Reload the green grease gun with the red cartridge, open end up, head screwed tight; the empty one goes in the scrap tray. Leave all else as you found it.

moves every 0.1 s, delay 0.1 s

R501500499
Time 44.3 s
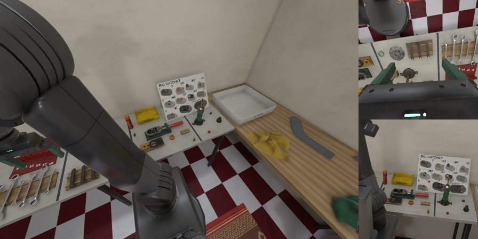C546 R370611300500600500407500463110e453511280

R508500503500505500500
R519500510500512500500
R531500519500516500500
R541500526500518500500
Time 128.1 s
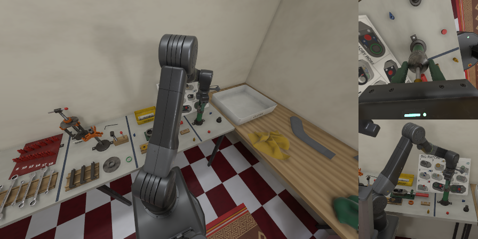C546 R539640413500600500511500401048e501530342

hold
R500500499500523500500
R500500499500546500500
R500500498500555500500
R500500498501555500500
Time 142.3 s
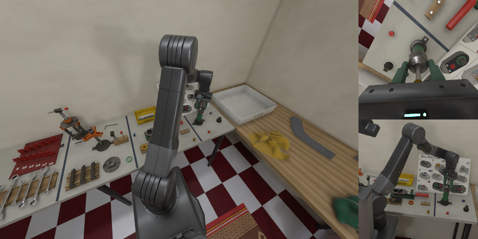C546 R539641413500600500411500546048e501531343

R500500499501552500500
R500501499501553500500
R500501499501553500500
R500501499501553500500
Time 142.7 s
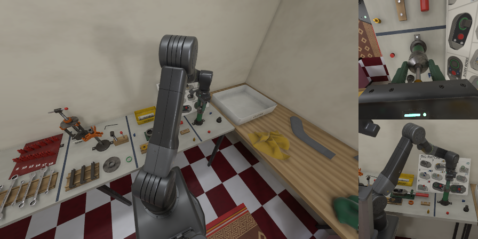C546 R539641413500600500460500591048e501531343

R501501499501553500500
R501501499501552500500
R501501499501552500500
R501501499501553500500
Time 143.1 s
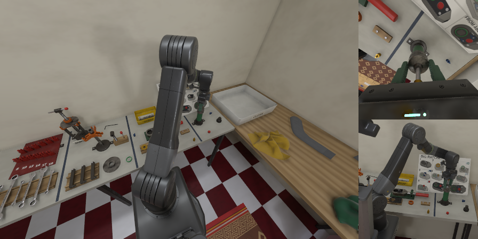C546 R539641413500600500544500590048e501531343

R501501498500552500500
R500501498500548499500
R500501498500543499500
R500501499500538500500
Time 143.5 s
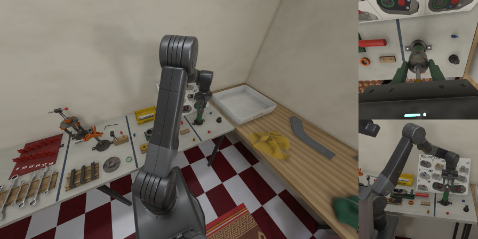C546 R539641413500600500592500539049e501531343

R500501499500533500500
R500501499500520499500
R500501499501508499500
R500501498
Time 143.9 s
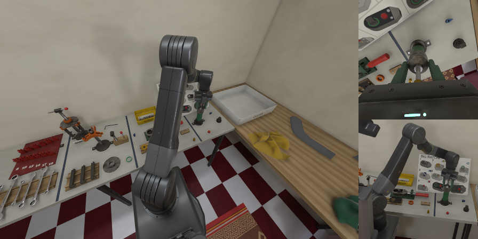C546 R539641413500600500600500504048e501531343

hold
R500501498500503500500
R500501498500508500500
R500501498500512500500
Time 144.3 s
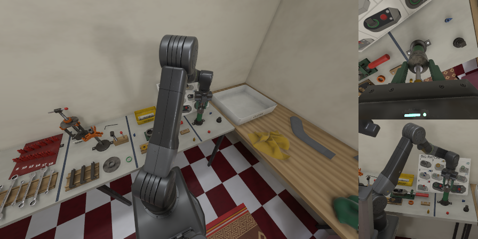C546 R539641413500600500600500501048e501531343

R500501499500510500500
hold
R500501500
hold
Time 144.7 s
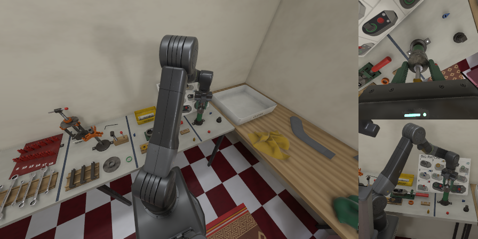C546 R539641413500600500600500492048e501531343

R500501500501502500514
hold
hold
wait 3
R500499498500500500538
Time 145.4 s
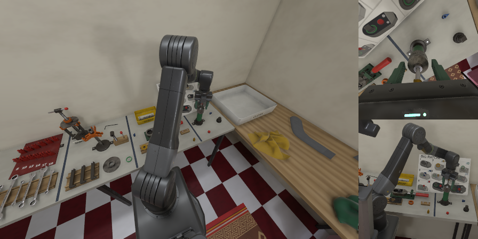C546 R539641413500600500600500491062e501531343

R500488498
R499474499
R499459498
R499451498
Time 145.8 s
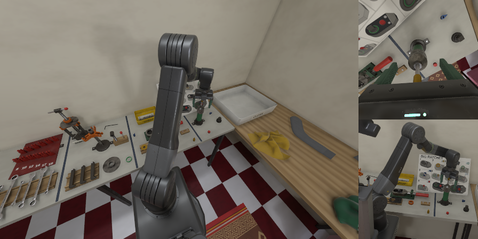C546 R539636413500600500600500491100e500529341

R499447495
R497451491
R493463479
R489478466
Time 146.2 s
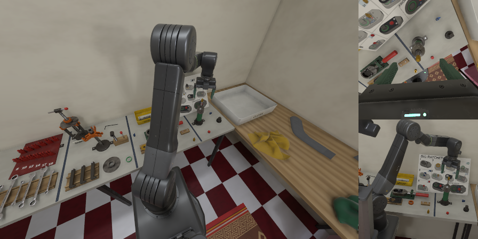C546 R538615411500600500600500491100e497523332

R486490455
R485498451
R487501458
R491501469
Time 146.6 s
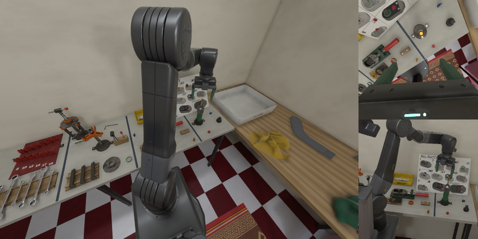C546 R533609395500600500600500491100e492515316

R495501484
R498501494
hold
hold
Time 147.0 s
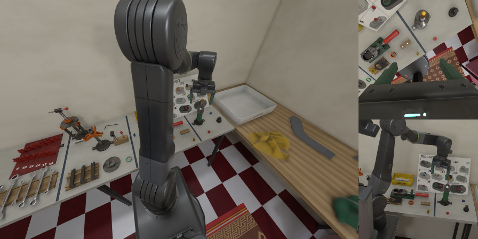C546 R531609387500600500600500491100e490512310

hold
hold
hold
hold
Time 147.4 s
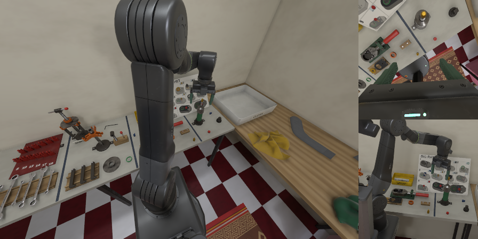C546 R531609387500600500600500491100e490512310

hold
hold
hold
hold
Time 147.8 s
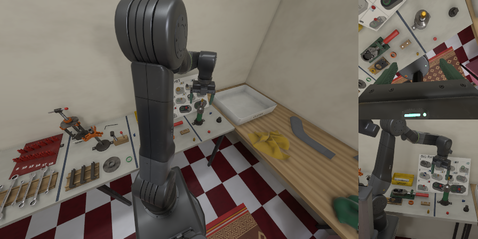C546 R531609387500600500600500491100e490512310

hold
hold
hold
hold
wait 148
done
